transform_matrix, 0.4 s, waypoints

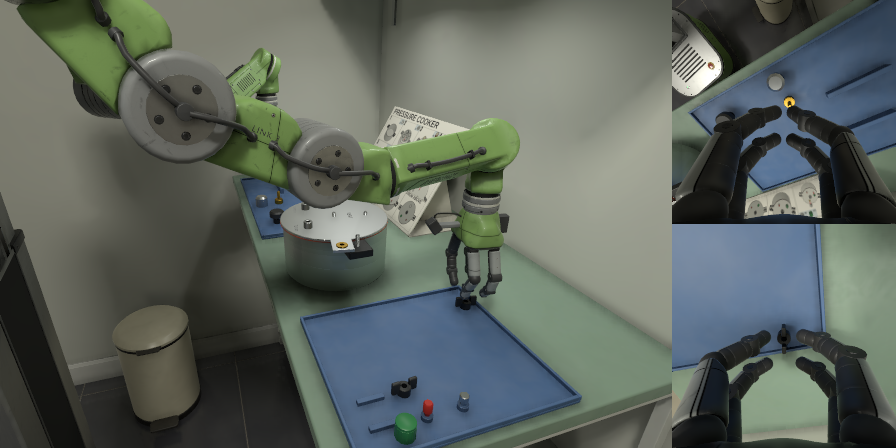R 635 -164 56, 0 -1 -100, 30 95 -1, 27, tips 18 -22 146, 18 22 147, -18 22 147, -18 -22 147. L 476 508 149, 0 -1 -100, 60 80 0, 5, tips 19 10 147, 18 -11 147, -18 -11 147, -18 11 146. Base. Camera 141 -639 465, 39 83 -41, 90 -43 -1
right matrix: -0.955 0.297 0.000 0.635 0.297 0.955 -0.005 -0.164 -0.002 -0.005 -1.000 0.056; gripper: 0.027; thumb: 0.018 -0.022 0.146; index: 0.018 0.022 0.147; middle: -0.018 0.022 0.147; ring: -0.018 -0.022 0.147
left matrix: -0.803 0.596 0.001 0.476 0.596 0.803 -0.007 0.508 -0.005 -0.005 -1.000 0.149; gripper: 0.005; thumb: 0.019 0.010 0.147; index: 0.018 -0.011 0.147; middle: -0.018 -0.011 0.147; ring: -0.018 0.011 0.146
base: 0.000 0.000 0.000

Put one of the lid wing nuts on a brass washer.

right matrix: -0.952 0.305 0.001 0.633 0.305 0.952 0.006 -0.163 0.001 0.006 -1.000 0.033; gripper: 0.012; thumb: 0.018 -0.014 0.146; index: 0.018 0.014 0.147; middle: -0.018 0.014 0.147; ring: -0.018 -0.014 0.147
left ring: -0.018 0.010 0.147
